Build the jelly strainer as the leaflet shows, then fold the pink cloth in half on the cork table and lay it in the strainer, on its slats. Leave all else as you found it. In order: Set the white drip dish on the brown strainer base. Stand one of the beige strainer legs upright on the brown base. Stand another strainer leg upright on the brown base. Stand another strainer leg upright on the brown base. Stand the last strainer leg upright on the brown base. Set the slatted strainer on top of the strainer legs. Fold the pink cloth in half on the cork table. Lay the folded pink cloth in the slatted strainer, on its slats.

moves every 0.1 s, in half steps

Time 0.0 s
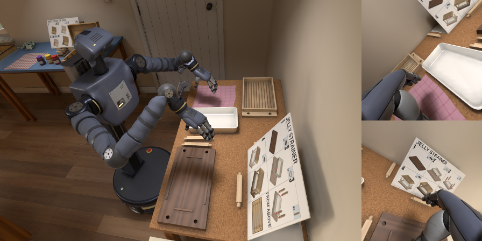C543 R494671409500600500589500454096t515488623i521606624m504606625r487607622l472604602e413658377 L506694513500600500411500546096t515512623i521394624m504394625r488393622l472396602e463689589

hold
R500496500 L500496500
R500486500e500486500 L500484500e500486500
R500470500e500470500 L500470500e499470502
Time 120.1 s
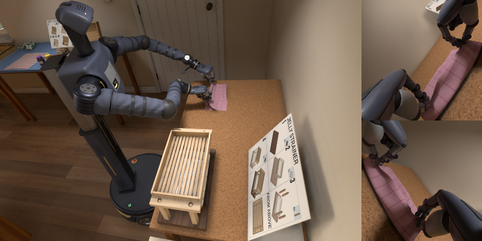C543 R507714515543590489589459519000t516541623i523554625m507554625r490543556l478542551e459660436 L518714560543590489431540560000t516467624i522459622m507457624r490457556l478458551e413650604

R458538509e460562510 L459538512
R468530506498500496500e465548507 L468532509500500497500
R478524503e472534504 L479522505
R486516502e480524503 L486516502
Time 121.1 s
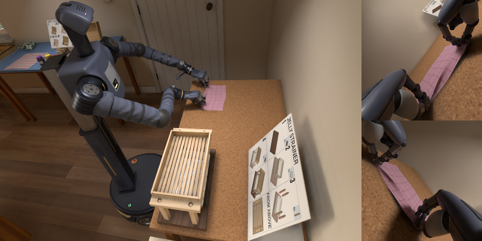C543 R498722517547588488587456520000t516541623i523554625m507554625r490543556l478542551e450672438 L510722562546588488432544559000t516467624i522459622m507457624r490457556l478458551e403659604

hold
R498498499m499494497 L498498499m499503498
R497498500t500502499i500500499m499501499r500499502l500499501e491510498 L497498500t500495498i503490503m500494500r500501502l501501502
R497496500t499488501i501511500m500512500r500498506l501498505e487516498 L496496502t499506500i504479504m501482501r500500505l501501503
R496496499t499480501i500517500m500519500r500497507l500499505e490514497 L494496501t499512501i504469504m500473502r500503509l501502507
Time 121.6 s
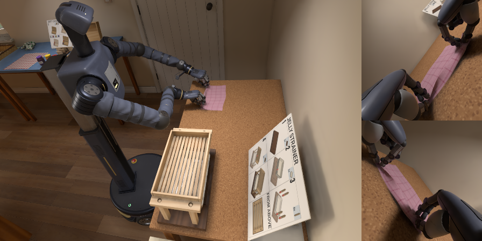C543 R498721517547588488588456520010t515536623i524560625m506560625r490541560l478540554e448674438 L509722562546588488432543559007t515468623i525447626m507445624r490457559l479459553e403658604

R494496501t499480502i500517501r500499507l500499504 L494496501t499514502i501476501m500481501l500501504
R492498501t500489501 L493496500i499486499m499486500
R488496503r500501503l500500502 L489496502t500503500m499494500r500500502l500500502
R488496503r500500502 L488496503
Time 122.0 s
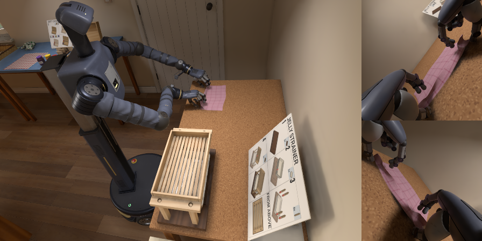C543 R496721517547588488588456520038t515521625i524574626m506573625r490540565l478540557e447675437 L507721563546588488432543559037t515479625i524427625m506427625r490460565l478460558e401657605

R490496503t500499500l501500502 L490496503
R493494502 L494494501l500500501
R497490500500500503500 L498488499
R501484498502500504500l500499501 L501484498500500503500
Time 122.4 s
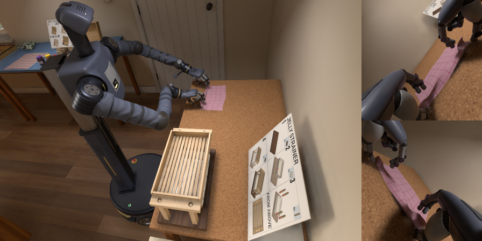C543 R495719517546588489588457520038t515520625i524574626m506573625r490540566l479540559e447675438 L506719563546588488432543559037t515479624i524427625m506427625r490460566l478460559e400656606

R505482496503500512500 L505484496502502514500l501501501
R509484494506500522500 L510484497503502522500
R513488492510500530500 L513486502505500531500e560428502
R514494491514500538500e521480475 L514492501508500540500e564440490
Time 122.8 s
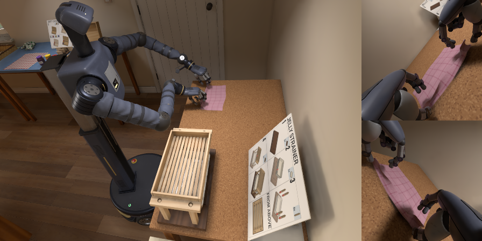C543 R496717517529596494594473518038t515520625i524574626m506573625r490540566l478539559e449673435 L508716563529595490426529561037t515479624i524427625m506427625r490460566l479461560e410643608

R513494492515500541500e522478477 L516494502511500543500
R512494494512500534500e515484483 L513496502508500536500
R508496496509498522500 L509496502505500524500
L503498500502500511500
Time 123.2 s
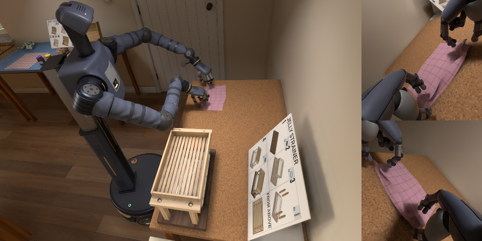C543 R498716516508600501598492517038t515520625i524574626m506573625r490540566l478539560e453670431 L510716563506600495422508562037t515479624i524427625m506427625r490460566l479461560e420637605

R500498500500500503500
hold
hold
Re507490498
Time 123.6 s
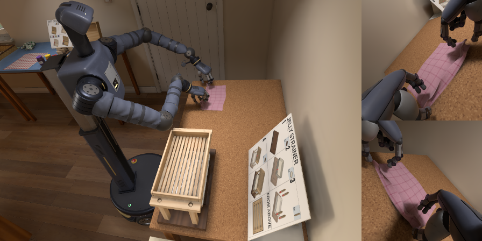C543 R497716516507600501598493517038t515520625i524574626m506573625r490540566l478539560e453670431 L510716563506600495422508562037t515479624i524427625m506427625r490460566l479461560e421637604

Re524468495
Re535448496
Re538438498
Re536434502
